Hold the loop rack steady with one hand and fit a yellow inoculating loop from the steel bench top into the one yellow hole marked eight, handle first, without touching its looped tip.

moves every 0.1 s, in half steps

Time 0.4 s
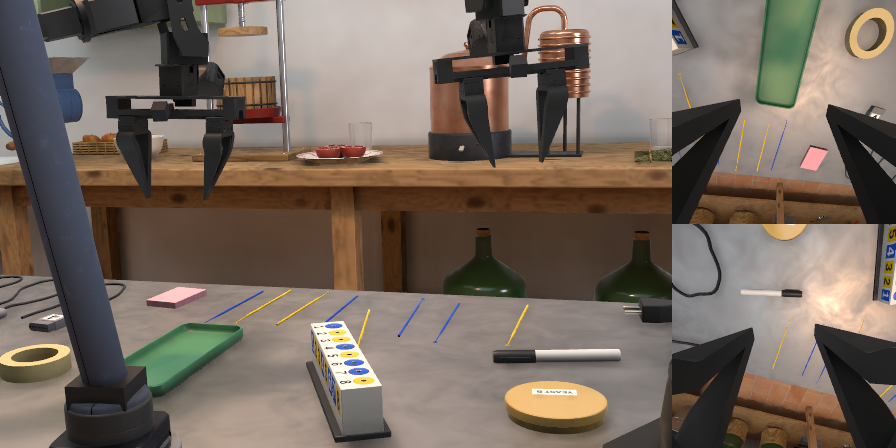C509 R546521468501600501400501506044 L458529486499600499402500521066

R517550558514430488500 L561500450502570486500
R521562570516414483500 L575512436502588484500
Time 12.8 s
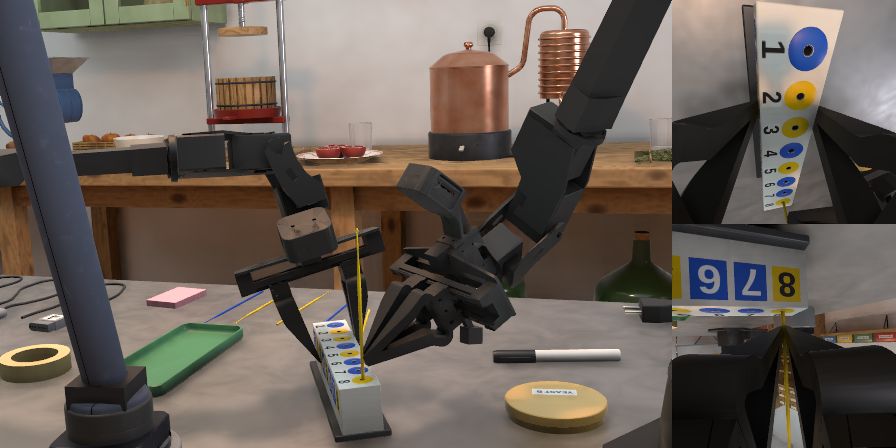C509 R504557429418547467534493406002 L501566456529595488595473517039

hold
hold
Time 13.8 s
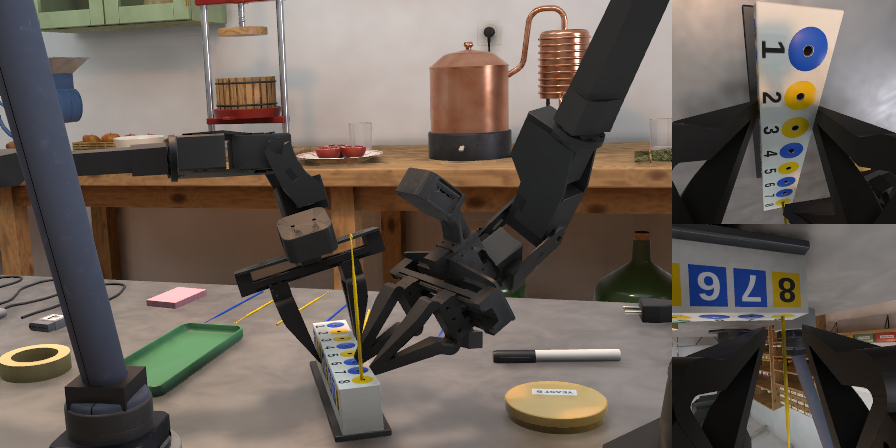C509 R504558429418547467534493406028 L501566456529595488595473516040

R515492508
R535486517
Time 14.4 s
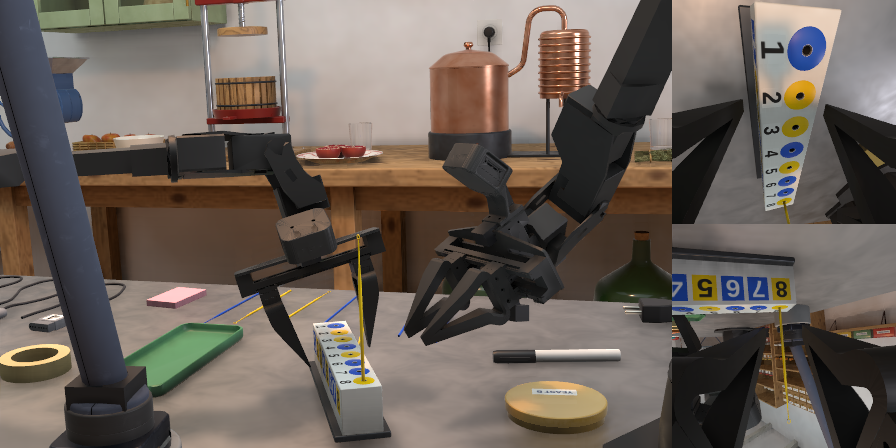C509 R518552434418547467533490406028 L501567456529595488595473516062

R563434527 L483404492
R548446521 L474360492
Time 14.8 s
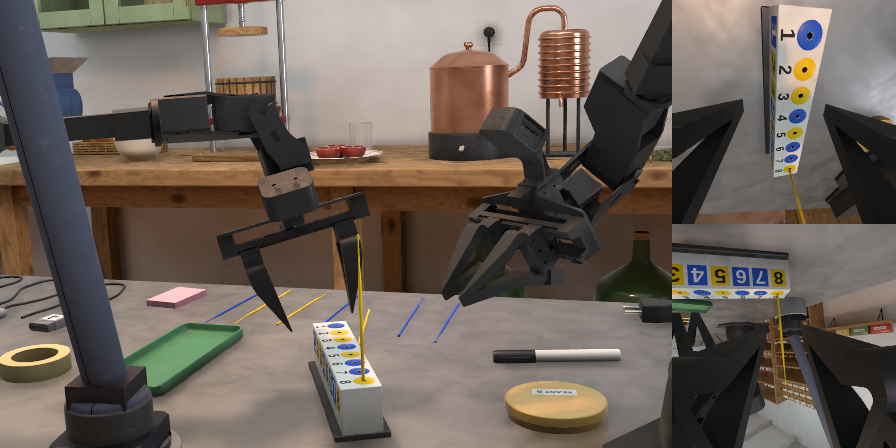C509 R525545437418547467533491406028 L496554455528595487595474516062

L463368494
L467394495
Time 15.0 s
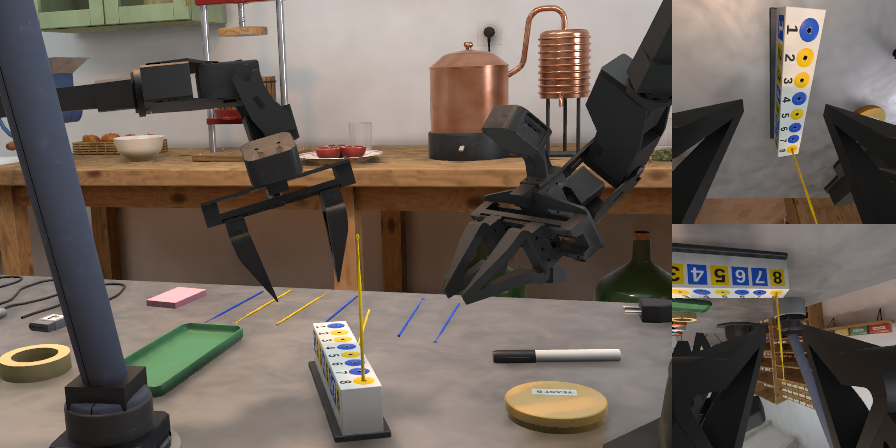C509 R525545437418547466533491406028 L493547454528595487595474515062

L477420497
hold
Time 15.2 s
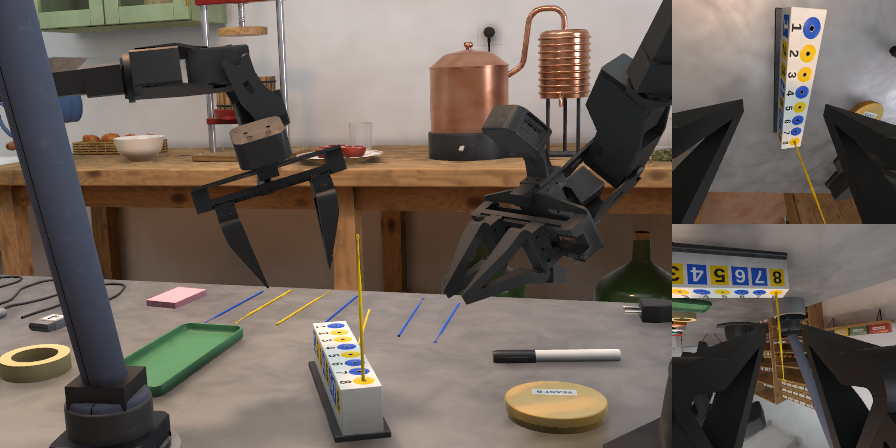C509 R525545437418547466533491406028 L492545454528595487595474515062

hold
hold
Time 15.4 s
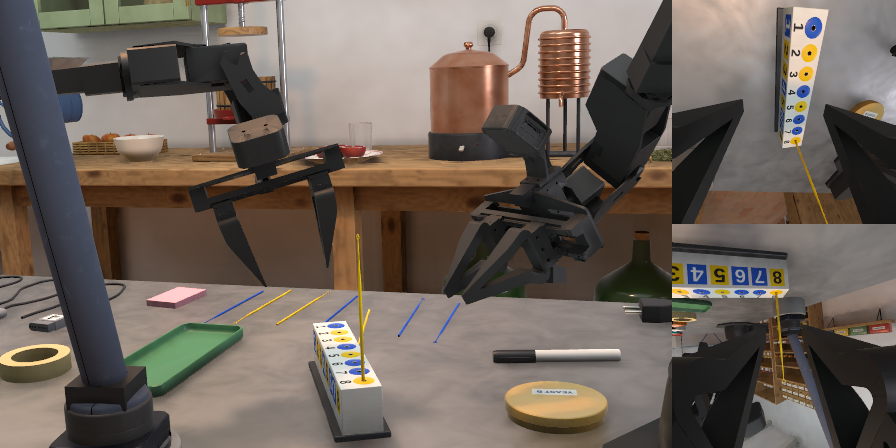C509 R525545437418547466533491406028 L491545454528595487595474515062

hold
hold
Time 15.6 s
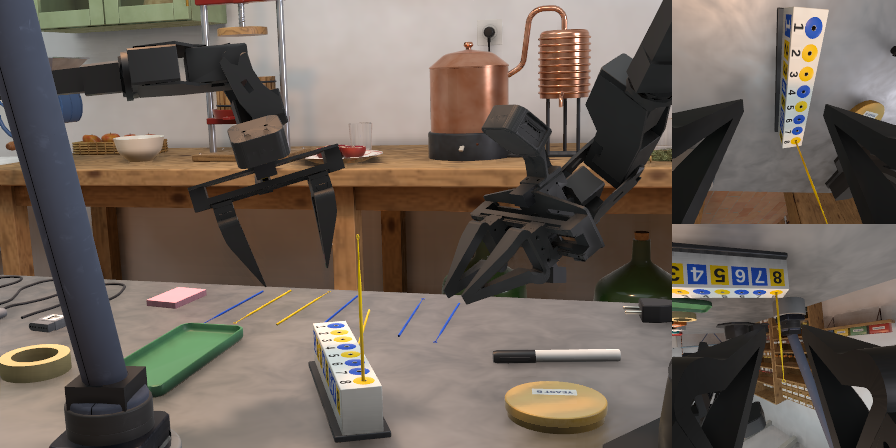C509 R525545437418547466533491406028 L491545454528595487595474515062

hold
hold
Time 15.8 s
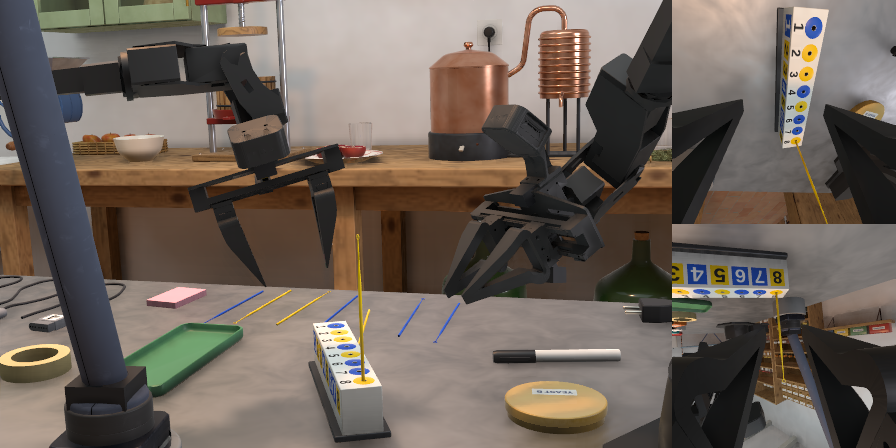C509 R525545437418547466533491406028 L491545454528595487595474515062

hold
hold
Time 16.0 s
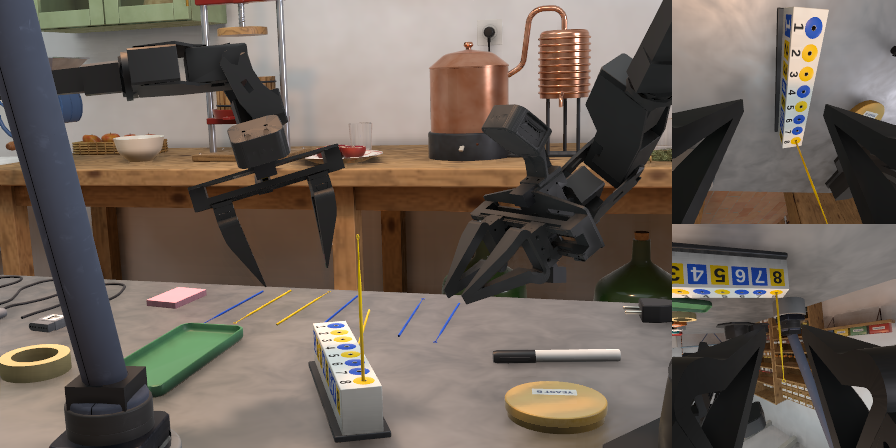C509 R525545437418547466533491406028 L491545454528595487595474515062

done
